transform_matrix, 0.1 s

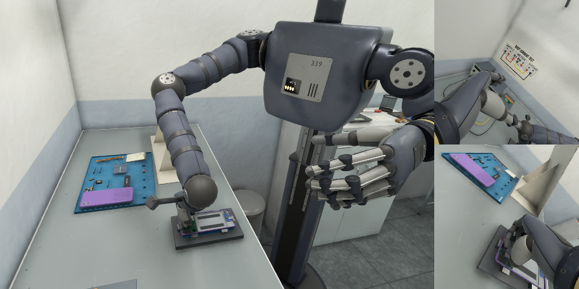R 451 -120 25, -1 -5 -100, -47 -88 5, 0, tips 17 41 104, 19 53 105, 6 43 73, -10 41 66, -21 39 60. L 468 202 385, 35 -88 -32, -93 -37 -1, 96, tips 15 12 123, 21 -106 124, 4 -106 125, -13 -107 122, -28 -104 102. Base. Camera 805 311 555, -67 -60 -45, -69 73 5
right matrix: 0.884 -0.467 -0.013 0.451 -0.467 -0.883 -0.046 -0.120 0.010 0.047 -0.999 0.025; gripper: 0.000; thumb: 0.017 0.041 0.104; index: 0.019 0.053 0.105; middle: 0.006 0.043 0.073; ring: -0.010 0.041 0.066; little: -0.021 0.039 0.060
left matrix: 0.108 -0.929 0.354 0.468 -0.304 -0.370 -0.878 0.202 0.947 -0.013 -0.322 0.385; gripper: 0.096; thumb: 0.015 0.012 0.123; index: 0.021 -0.106 0.124; middle: 0.004 -0.106 0.125; ring: -0.013 -0.107 0.122; little: -0.028 -0.104 0.102
base: 0.000 0.000 0.000

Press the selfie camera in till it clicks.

right matrix: 0.884 -0.467 -0.025 0.451 -0.467 -0.883 -0.047 -0.121 0.000 0.053 -0.999 0.009; gripper: 0.001; thumb: 0.018 0.040 0.105; index: 0.019 0.052 0.106; middle: 0.006 0.043 0.072; ring: -0.010 0.041 0.065; little: -0.021 0.039 0.058
left matrix: 0.111 -0.929 0.354 0.471 -0.304 -0.370 -0.878 0.201 0.946 -0.010 -0.324 0.384
